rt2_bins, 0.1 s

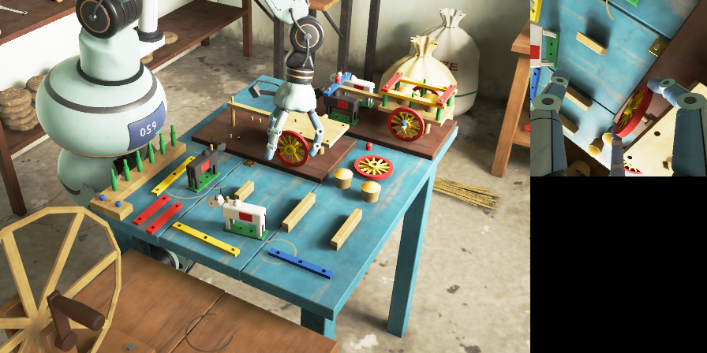R 458 -18 81, 0 -30 -95, 0 95 -30, 114, tips 0 -83 147, 50 25 147, -50 25 147. Base. Camera 1020 -1065 849, -41 70 -58, 86 51 -1

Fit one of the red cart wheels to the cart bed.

0 128 124 128 128 128 128 78 128 128 128 128 128 128 128 128 128 128 128 128
